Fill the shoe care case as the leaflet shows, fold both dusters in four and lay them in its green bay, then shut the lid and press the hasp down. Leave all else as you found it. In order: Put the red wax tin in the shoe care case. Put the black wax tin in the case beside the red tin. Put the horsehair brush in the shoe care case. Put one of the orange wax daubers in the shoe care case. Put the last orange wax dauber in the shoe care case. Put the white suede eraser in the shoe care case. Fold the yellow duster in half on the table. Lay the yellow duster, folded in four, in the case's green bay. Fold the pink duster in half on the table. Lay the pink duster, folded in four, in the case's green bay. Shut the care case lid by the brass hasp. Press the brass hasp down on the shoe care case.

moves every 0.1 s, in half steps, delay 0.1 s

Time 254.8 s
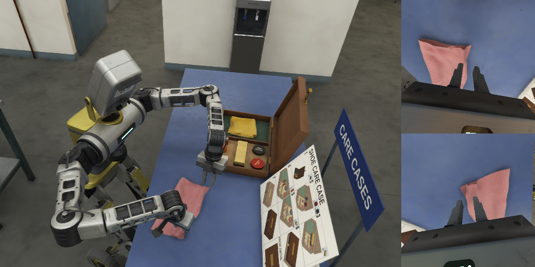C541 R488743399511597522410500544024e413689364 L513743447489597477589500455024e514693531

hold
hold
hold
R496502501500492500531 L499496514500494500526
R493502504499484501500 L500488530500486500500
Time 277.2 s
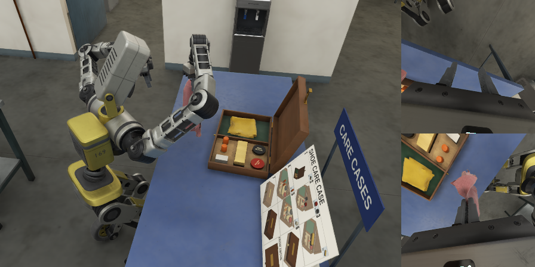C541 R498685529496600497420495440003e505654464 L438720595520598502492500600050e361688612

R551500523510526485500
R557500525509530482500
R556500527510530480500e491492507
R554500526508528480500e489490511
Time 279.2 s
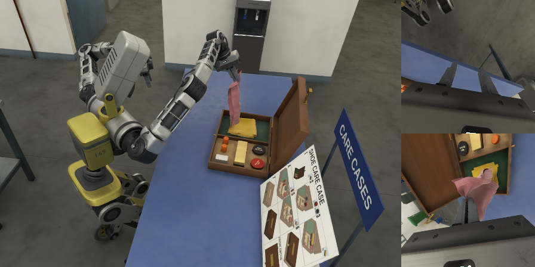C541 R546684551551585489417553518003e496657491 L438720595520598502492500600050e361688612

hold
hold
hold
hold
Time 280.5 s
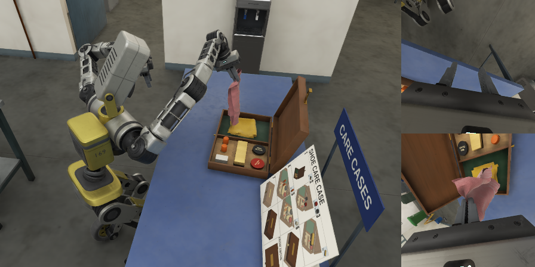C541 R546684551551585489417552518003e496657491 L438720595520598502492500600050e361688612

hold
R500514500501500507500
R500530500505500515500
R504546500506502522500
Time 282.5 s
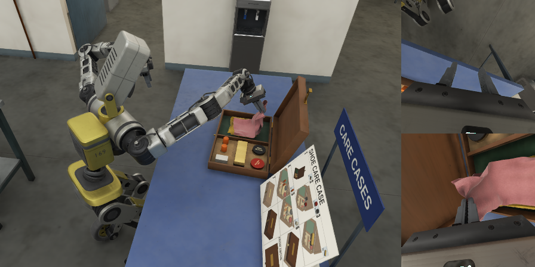C541 R581723543557581487421558517003e512678489 L438720595520598502492500600050e361688612

R451526510506500528500
R453512509505500526500
R465506507503500519500
R481502503503500510500
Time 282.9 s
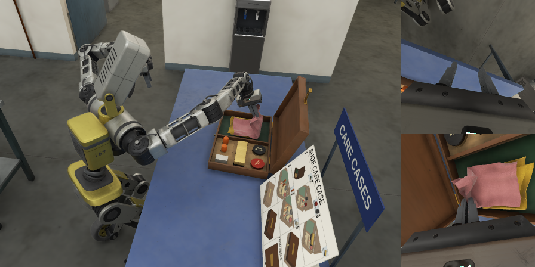C541 R573730545542590491412543519003e513681488 L438720595520598502492500600050e361688612

hold
hold
hold
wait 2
R490506504500500504500
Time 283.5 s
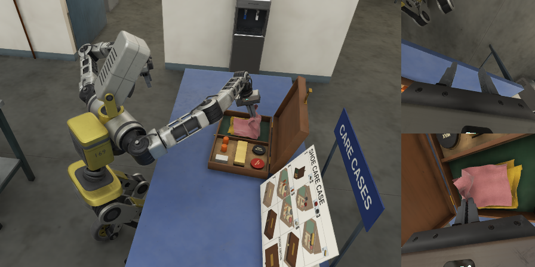C541 R570730545538592492410539520003e513681487 L438720595520598502492500600050e361688612

R480514507502498512500
R470526510504494521500
R464536509504492527500
R464546509505494526500
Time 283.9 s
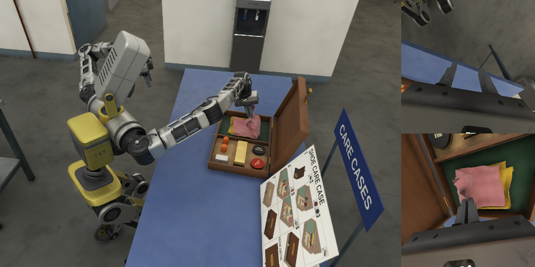C541 R565734547527596495405528517003e514684488 L438720595520598502492500600050e361688612

R471550508503494519500
R484548502502496512500
R491542501
R496534500
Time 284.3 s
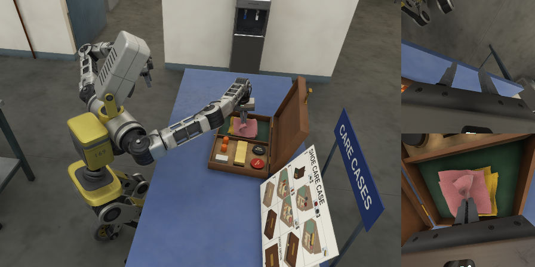C541 R560743548516599497402516514003e515688487 L438720595520598502492500600050e361688612

R498524499500500500517
R500514500
hold
hold
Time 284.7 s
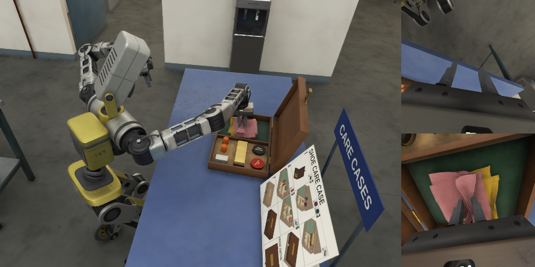C541 R560749548515599497402515514020e516691487 L438720595520598502492500600050e361688612

R500500500
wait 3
R500498500
R500490500
R500478500
R504464500501500498500e494478500
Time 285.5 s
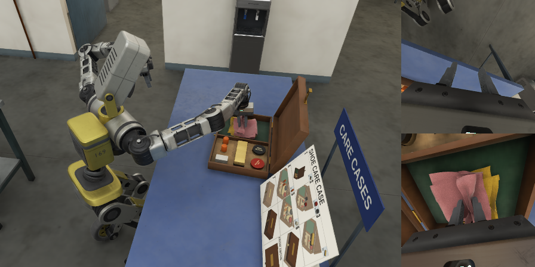C541 R560748548515599497402515514020e516690487 L438720595520598502492500600050e361688612

R510454497499500493500
R523452496497500481500
R535456493495500474500
R533468494496500477500
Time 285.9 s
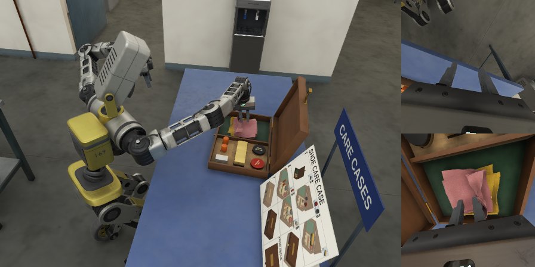C541 R562739548522598497404522514020e515685487 L438720595520598502492500600050e361688612

R521480496498498484500
R510490497
R503496499501500498500
hold
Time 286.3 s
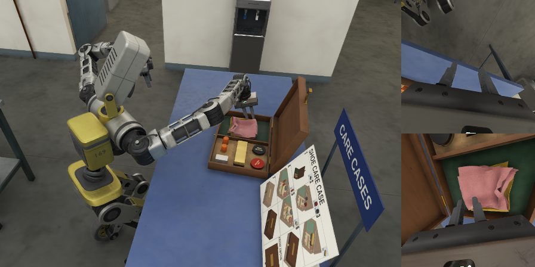C541 R567734546534594495407534513020e514682486 L438720595520598502492500600050e361688612

hold
hold
R509490495507506494532
R515476489513514488500
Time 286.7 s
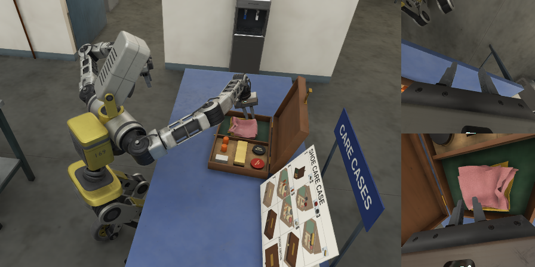C541 R567734546534594496407535514020e515682486 L438720595520598502492500600050e361688612

R525456480520522482500
R532442474527530474500e505460444
R535436471531534471500e501458442
R535434471531534471500e498466450
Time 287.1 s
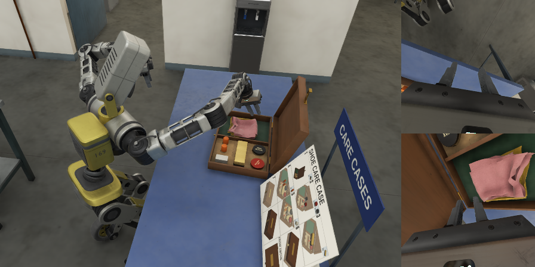C541 R574722541552585504421546541053e516674473 L438720595520598502492500600050e361688612

R536434469531534471500e497472454
R536434469531534471500e495474459
R536434469531534471500e493476465
R535434467531532471500
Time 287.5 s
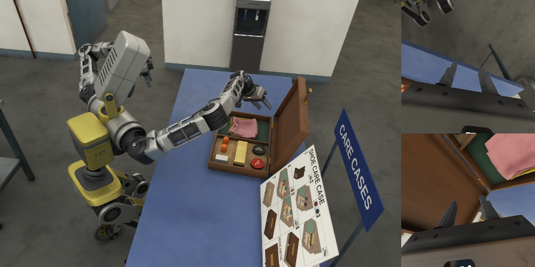C541 R581709535569572507443548567052e515669466 L438720595520598502492500600050e361688612

R535434467531532471500e498494471
R535432467532534470500e501500481
R535432467532534470500
R534432464531534471500
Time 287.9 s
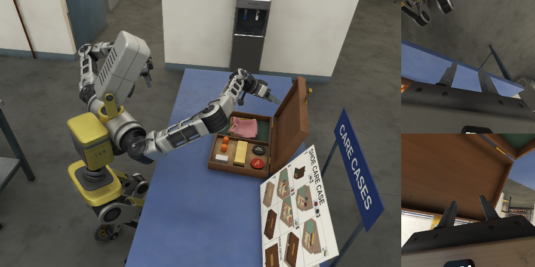C541 R589694527584553503473538588052e515667460 L438720595520598502492500600050e361688612

R532432463533534472500
R532432463531534471500
R532434463531534471500
R529438464531532471500e493490519
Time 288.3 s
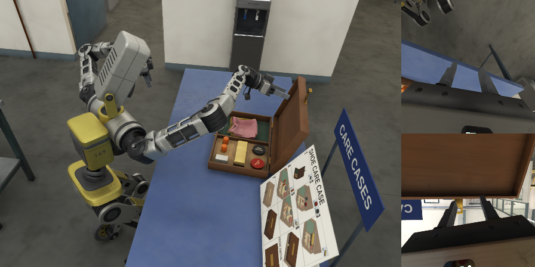C541 R596678519593535490504518598052e514666459 L438720595520598502492500600050e361688612

R521450474524524477500
R514464482515516484500
R508484490507508492500
hold
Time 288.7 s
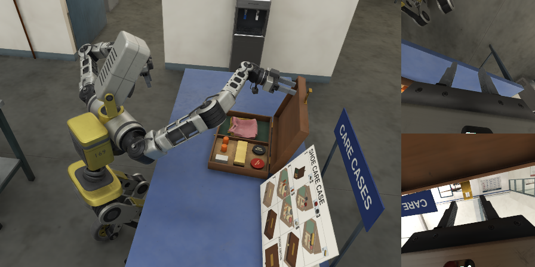C541 R601669514595523479521500598052e513664463 L438720595520598502492500600050e361688612

hold
hold
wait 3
R510502497
R524504494500502500500
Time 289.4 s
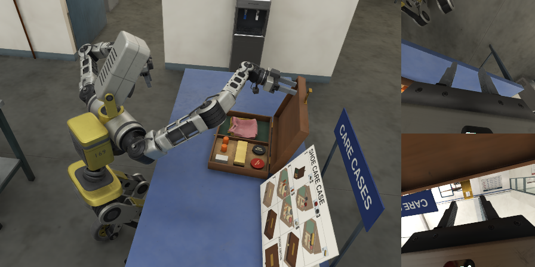C541 R601669514595523479521500598052e513665463 L438720595520598502492500600050e361688612

R538508491
R545510490498500499500e514528512
R548512489
R546512488
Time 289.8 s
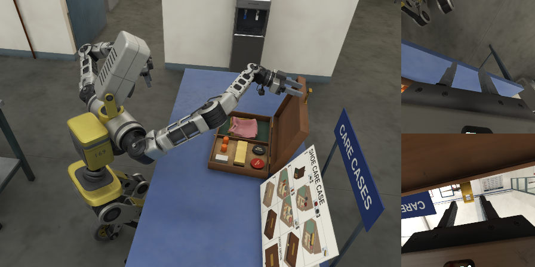C541 R608670512595523478522500598052e515668466 L438720595520598502492500600050e361688612

R537508493
R528506494
hold
hold
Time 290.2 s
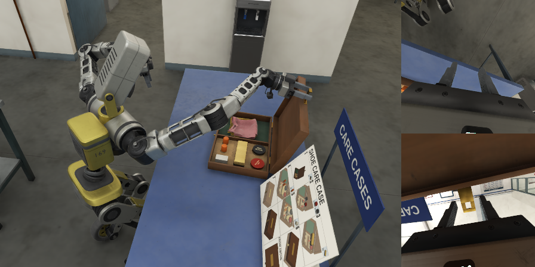C541 R617672510595522478522501598052e516673470 L438720595520598502492500600050e361688612

hold
R500500500500500500495
hold
R500500500500500500495
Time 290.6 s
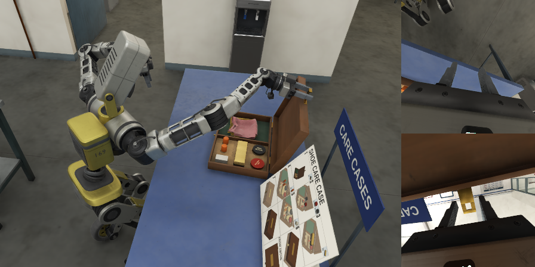C541 R617672510595522478522501598047e516673470 L438720595520598502492500600050e361688612

R500500500
R500500500500500500495
hold
R500500500500500500495
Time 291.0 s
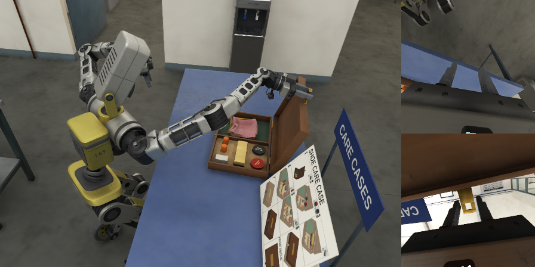C541 R617673510595522478522501598037e516673470 L438720595520598502492500600050e361688612

hold
R500500500500500500495
hold
R500500500500502500495
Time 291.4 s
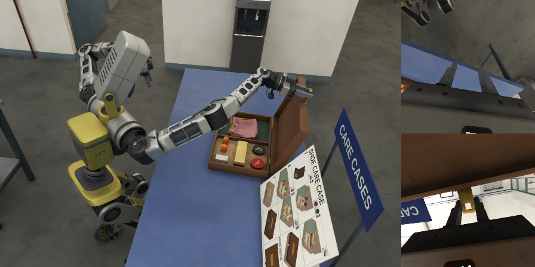C541 R617673510595522478522501598027e516673470 L438720595520598502492500600050e361688612

hold
hold
hold
R484496502501500503500
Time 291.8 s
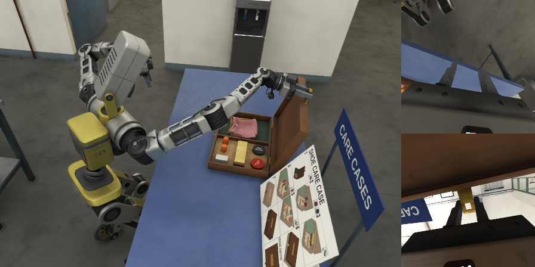C541 R617673510595522478523500597027e516673470 L438720595520598502492500600050e361688612

R465492507501500507500
R437488513503500514500
R415486520504500521500
R403490522505500526500e481462482
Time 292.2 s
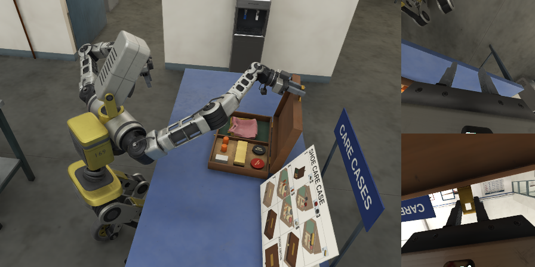C541 R607670512593529478523500597027e515670467 L438720595520598502492500600050e361688612

R400496525505500526500e480464490
R398502524504500527500
R397510526505500530500
R397518526506500533500
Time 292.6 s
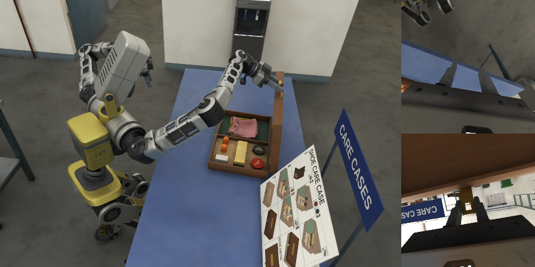C541 R585670517585548480523500597027e512663464 L438720595520598502492500600050e361688612

R397524526506500533500
R400532525505500532500e491488505
R400540525504500532500e492490503
R402548524505500530500e488486504
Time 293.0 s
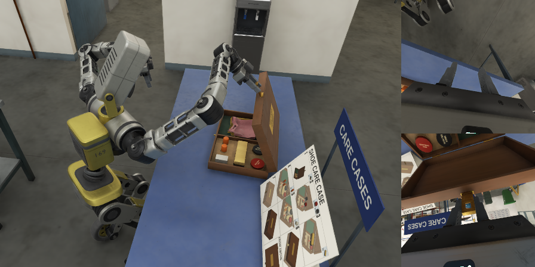C541 R563676522572567484522500597028e510660463 L438720595520598502492500600050e361688612

R409554524506500528500e482480502
R414562522504500527500e490488503
R416568521504502527500e504504506
R423574521504502527500e512516507
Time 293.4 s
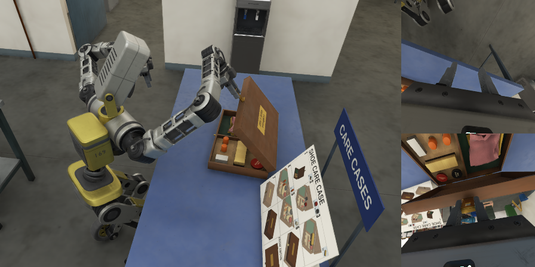C541 R543689527557581487522500598027e508657463 L438719595520598502492500600050e361688612

R428578519505502526500e514522508
R435584517504502523500e516526509
R442588516503502520500e517528511
R449592514502502516500e518530514
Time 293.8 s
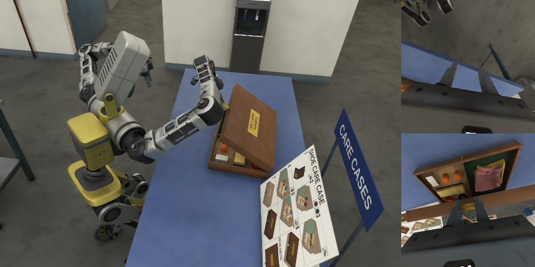C541 R527706530543590490522500598027e511661464 L438720595520598502492500600050e361688612

R456592513503502514500e518532514
R468580511502502512500e514528512
R477564508501502509500e510522513
R483558506501502509500
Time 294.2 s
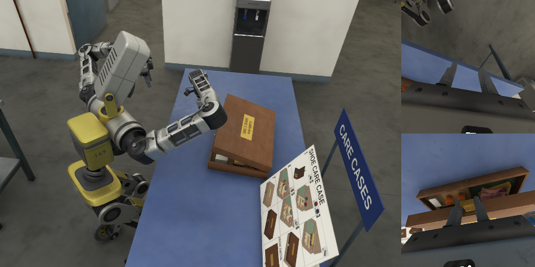C541 R518725532535593492522500598027e514668466 L438720595520598502492500600050e361688612

R485554505501502509500
R490544504
R492530503500502504500e510524506
R495522502
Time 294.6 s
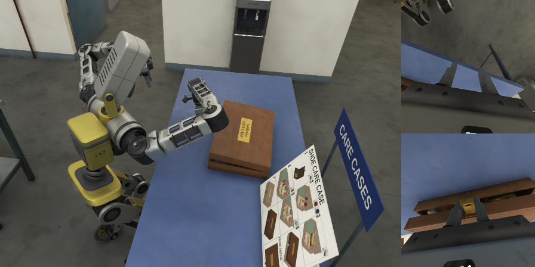C541 R516736533531595493522500598027e517673468 L438720595520598502492500600050e361688612

R495520502499500504500
R495516502
R497514501500502504500
R497508501
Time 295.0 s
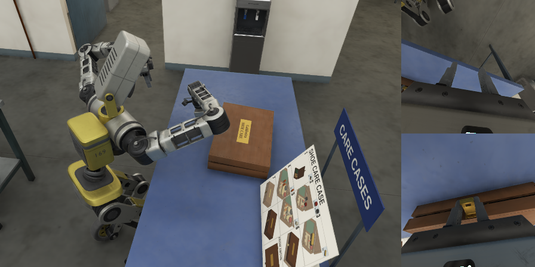C541 R515740533530595493522500598027e518676468 L438720595520598502492500600050e361688612

R497502501499500502510
hold
hold
R503500499500502500500
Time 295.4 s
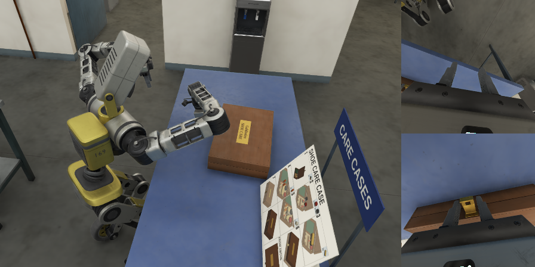C541 R514741533529596493522500598037e518677468 L438720595520598502492500600050e361688612

hold
R500500500
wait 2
R500498500
R496486500
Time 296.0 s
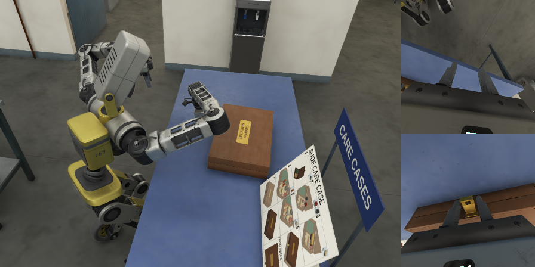C541 R515741533529596493523500597037e518677468 L438720595520598502492500600050e361688612

R493472501
R490458503
R490450503
R495454502
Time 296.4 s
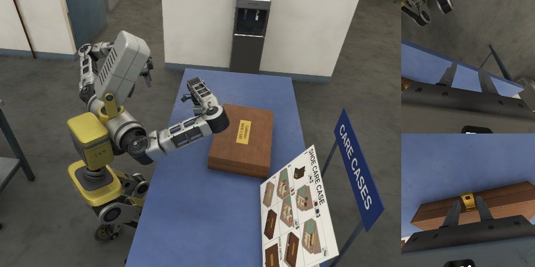C541 R513734533529596493523500597037e517674468 L438720595520598502492500600050e361688612

R497466501
R500482500
R500494500
hold
